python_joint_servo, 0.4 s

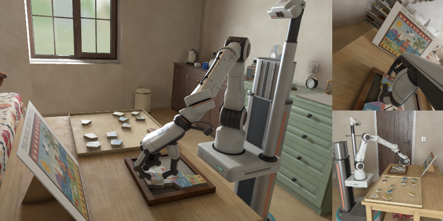R joints -36 13 106 -54 46 60, 606 293 53, 3 0 -100, 99 -15 2, 21, tips 24 37 155, 24 95 157, 9 63 89, -15 61 80, -31 60 73. Torso joints 324. Base. Camera 931 988 529, -42 -86 -30, -90 43 7
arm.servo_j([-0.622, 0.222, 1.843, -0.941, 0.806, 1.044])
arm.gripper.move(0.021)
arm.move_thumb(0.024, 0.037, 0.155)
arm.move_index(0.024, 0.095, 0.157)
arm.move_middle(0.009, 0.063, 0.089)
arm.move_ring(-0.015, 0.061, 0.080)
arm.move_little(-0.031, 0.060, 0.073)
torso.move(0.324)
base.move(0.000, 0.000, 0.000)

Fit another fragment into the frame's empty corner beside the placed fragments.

arm.servo_j([-0.641, 0.261, 1.807, -0.919, 0.762, 1.037])
arm.gripper.move(0.006)
arm.move_thumb(0.025, 0.049, 0.151)
arm.move_index(0.026, 0.084, 0.153)
arm.move_ring(-0.015, 0.061, 0.081)
arm.move_little(-0.030, 0.059, 0.073)
